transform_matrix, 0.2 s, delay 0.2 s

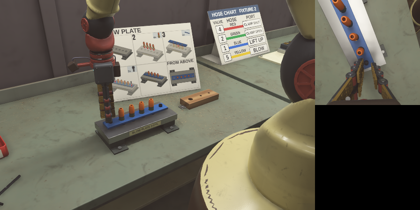R 575 -106 961, 0 0 -100, -76 65 0, 19. Base. Camera 34 384 1392, 51 -71 -49, -81 -58 0
matrix: -0.650 -0.760 -0.002 0.575 -0.760 0.650 -0.004 -0.106 0.004 -0.001 -1.000 0.961; gripper: 0.019
base: 0.000 0.000 0.000

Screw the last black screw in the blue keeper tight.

matrix: 0.247 -0.969 0.001 0.575 -0.969 -0.247 -0.001 -0.107 0.001 -0.001 -1.000 0.961
